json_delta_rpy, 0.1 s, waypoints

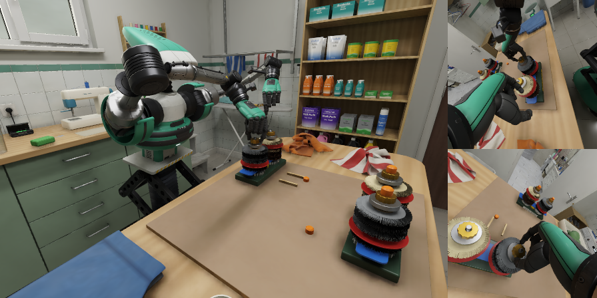R 467 1 172, 1 0 -100, 95 -31 1, 22, tips 12 20 125, 16 69 125, 6 45 63, -10 41 56, -22 41 51. L 431 221 229, 0 0 -100, -26 96 0, 28, tips 15 -17 124, 15 -76 125, 6 -44 74, -10 -41 66, -22 -39 60. Base. Camera 734 -709 413, -46 82 -35, 88 48 -3

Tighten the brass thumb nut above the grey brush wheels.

{"right": {"position": {"x": -0.7, "y": -0.9, "z": -1.5}, "rotation": {"roll": -0.3, "pitch": 0.1, "yaw": 40.3}, "grip": 0.19, "thumb": {"thumb_x": 0.0, "thumb_y": 3.2, "thumb_z": -1.1}, "index": {"index_x": 0.0, "index_y": -1.2, "index_z": 0.0}, "middle": {"middle_x": 0.0, "middle_y": -0.2, "middle_z": 0.6}, "ring": {"ring_x": -0.5, "ring_y": 0.6, "ring_z": 0.2}, "little": {"little_x": 0.3, "little_y": -0.1, "little_z": 0.0}}, "left": {"position": {"x": 0.4, "y": -0.3, "z": -0.3}, "rotation": {"roll": 0.1, "pitch": 0.1, "yaw": 0.5}, "thumb": {"thumb_x": -0.2, "thumb_y": 0.2, "thumb_z": 0.0}, "index": {"index_x": 0.4, "index_y": 0.2, "index_z": 0.0}, "middle": {"middle_x": -0.2, "middle_y": -0.2, "middle_z": -0.3}, "ring": {"ring_x": -0.1, "ring_y": 0.0, "ring_z": 0.2}, "little": {"little_x": 0.5, "little_y": -0.1, "little_z": -1.0}}, "base": {"forward": 0.0, "left": 0.1, "turn_left": 0.0}}
